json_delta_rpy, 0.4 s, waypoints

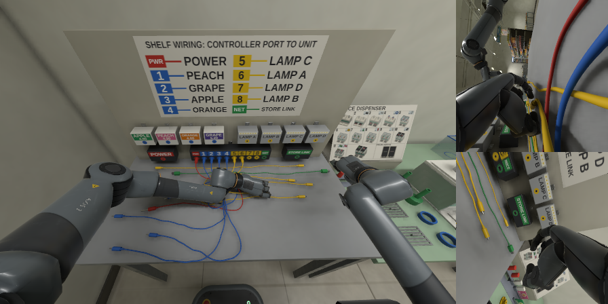R 481 -465 141, 26 -53 -81, 96 22 17, 16, tips 17 24 107, 26 68 109, 6 44 75, -13 41 67. L 514 -169 9, 49 -58 -65, 59 77 -23, 16, tips 17 -24 108, 26 -69 109, 6 -44 75, -13 -40 66. Base. Camera 132 -3 616, 71 -2 -70, -3 -100 0

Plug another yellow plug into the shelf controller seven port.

{"right": {"position": {"x": 0.0, "y": 0.3, "z": 0.1}, "thumb": {"thumb_x": -0.4, "thumb_y": -0.9, "thumb_z": 0.4}, "index": {"index_x": 0.1, "index_y": 0.0, "index_z": 0.0}, "middle": {"middle_x": 0.0, "middle_y": 0.0, "middle_z": 0.1}, "ring": {"ring_x": 0.0, "ring_y": 0.0, "ring_z": 0.1}}, "left": {"position": {"x": 0.1, "y": -0.1, "z": -4.1}, "rotation": {"roll": 0.1, "pitch": -0.2, "yaw": 0.0}, "grip": 0.16, "thumb": {"thumb_x": -0.3, "thumb_y": 0.7, "thumb_z": 0.1}, "index": {"index_x": 0.4, "index_y": -0.7, "index_z": 0.1}, "middle": {"middle_x": 0.0, "middle_y": 0.0, "middle_z": 0.1}, "ring": {"ring_x": -0.2, "ring_y": -0.3, "ring_z": -0.2}}}
